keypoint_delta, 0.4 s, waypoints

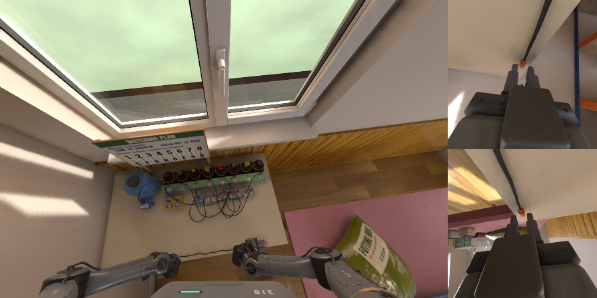R 214 982 -151, 67 73 9, -14 0 99, 21. L -375 983 -235, -67 73 -10, 15 0 -99, 20. Base. Head 0 66. Camera 1016, 0 91 41, 100 0 0

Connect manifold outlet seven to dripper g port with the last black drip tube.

R498519499513487502513487502 L502518501487488497487488497 B500500500
